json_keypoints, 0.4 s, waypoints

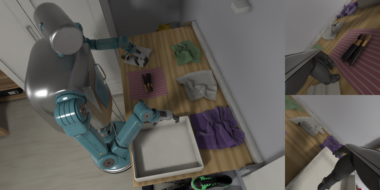R 420 -209 952, 0 0 -100, 100 0 0, 96, tips 15 -12 123, 21 106 124, 4 106 125. L 373 321 850, -5 1 -100, -96 26 5, 26, tips 15 -26 124, 21 -67 125, 4 -67 125. Base. Camera 318 -638 1915, 1 55 -84, 98 -18 -11
{"right": {"points": [420.1, -209.6, 1072.1, 361.8, -209.5, 952.3, 477.8, -209.5, 952.0], "thumb": [15.1, -12.1, 123.1], "index": [21.2, 105.7, 124.2], "middle": [4.0, 106.4, 125.3]}, "left": {"points": [379.3, 319.4, 970.0, 350.7, 327.1, 851.4, 395.2, 315.1, 848.9], "thumb": [15.3, -26.4, 124.3], "index": [21.0, -67.4, 125.3], "middle": [4.5, -67.4, 125.4]}, "base": [0.0, 0.0, 0.000]}

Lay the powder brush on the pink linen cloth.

{"right": {"thumb": [15.0, -12.0, 123.1], "index": [21.2, 105.6, 124.3], "middle": [4.0, 106.3, 125.3]}, "left": {"points": [347.1, 469.5, 963.4, 310.6, 491.4, 848.9, 350.0, 468.0, 841.3], "thumb": [15.3, -25.7, 124.3], "index": [20.9, -67.3, 125.3], "middle": [4.5, -68.4, 125.4]}}
